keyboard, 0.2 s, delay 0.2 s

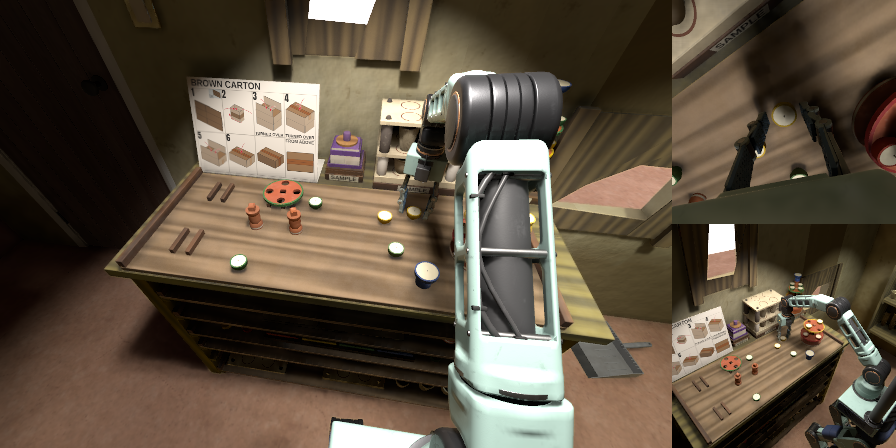R 222 554 616, 0 100 0, 91 0 -41, 56. Base. Head 8 45. Camera 606, 0 71 71, 100 0 0

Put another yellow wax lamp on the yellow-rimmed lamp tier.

> x30
